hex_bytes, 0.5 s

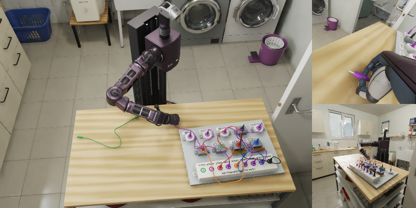R 61 1410 958, -7 95 31, 98 0 21, 1, tips 14 29 90, 15 48 92, 5 37 54, -8 34 48, -18 34 43. Base. Camera 1427, -2 79 61, 100 3 0

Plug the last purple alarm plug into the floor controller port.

9648642DB7824E474DFFF80D8107E980C7F07E580080080080180B7F47FD80C7F6800800800
